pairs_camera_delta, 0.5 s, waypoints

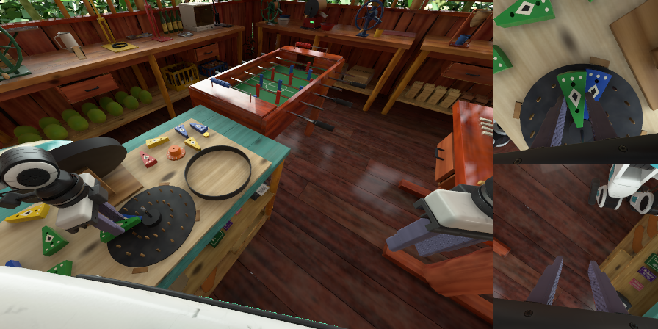R 334 168 339, 0 66 75, -99 -12 11, 46. L -380 177 485, 1 66 75, -48 -66 58, 34. Base. Head 9 49. Camera 556, 0 -66 -75

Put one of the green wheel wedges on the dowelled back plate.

R: position x=+0 y=+0 z=+0 | L: position x=+0 y=+14 z=+15 rotation rx=+0.0 ry=-0.4 rz=+0.4 grip=+11 | base forward=+0 left=+0 turn_left=+0.0
